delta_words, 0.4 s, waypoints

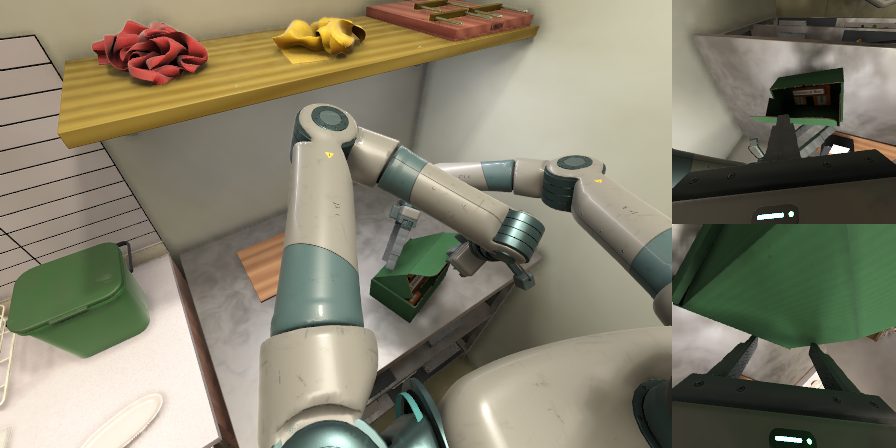R 144 697 553, -34 74 -58, -6 -63 -77, 96. L 278 568 474, 1 83 56, -73 39 -57, 0. Base. Camera 809, -1 70 71, 100 1 0

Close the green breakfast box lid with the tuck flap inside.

R right 1 down 1 near 1 tipaway 0 L right 9 down 41 near 8 tipaway 4 tipleft 5 B500500500
